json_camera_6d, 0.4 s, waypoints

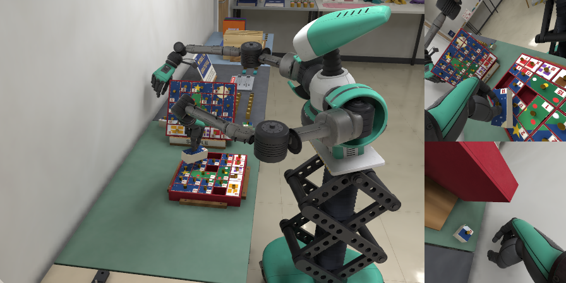R -238 -221 1898, -28 77 58, -47 41 -78, 10, tips 15 29 124, 15 64 126, 6 44 74, -9 41 66, -21 39 59. L -62 19 1487, -11 87 48, -37 41 -83, 0, tips 15 -36 125, 16 -59 126, 7 -44 68, -10 -41 60, -22 -41 54. Base. Camera 826, 0 -89 -46
{"right": {"position": [-0.238, -0.221, 1.898], "rotation": [0.834, 0.494, -0.244, -0.472, 0.412, -0.779], "gripper": 0.010, "thumb": [0.015, 0.029, 0.124], "index": [0.015, 0.064, 0.126], "middle": [0.006, 0.044, 0.074], "ring": [-0.009, 0.041, 0.066], "little": [-0.021, 0.039, 0.059]}, "left": {"position": [-0.062, 0.019, 1.487], "rotation": [0.921, 0.267, -0.283, -0.374, 0.409, -0.832], "gripper": 0.000, "thumb": [0.015, -0.036, 0.125], "index": [0.016, -0.059, 0.126], "middle": [0.007, -0.044, 0.068], "ring": [-0.010, -0.041, 0.060], "little": [-0.022, -0.041, 0.054]}, "base": [0.000, 0.000, 0.000]}

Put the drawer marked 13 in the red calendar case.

{"right": {"position": [-0.224, -0.165, 1.887], "rotation": [0.866, 0.373, -0.334, -0.476, 0.407, -0.780], "gripper": 0.010, "thumb": [0.015, 0.029, 0.124], "index": [0.015, 0.064, 0.126], "middle": [0.006, 0.044, 0.074], "ring": [-0.009, 0.041, 0.066], "little": [-0.021, 0.039, 0.059]}, "left": {"position": [-0.028, -0.005, 1.534], "rotation": [0.569, 0.492, -0.659, -0.817, 0.244, -0.523], "gripper": 0.000, "thumb": [0.017, -0.043, 0.123], "index": [0.017, -0.052, 0.124], "middle": [0.007, -0.044, 0.068], "ring": [-0.010, -0.041, 0.060], "little": [-0.021, -0.041, 0.054]}, "base": [0.000, 0.000, 0.000]}
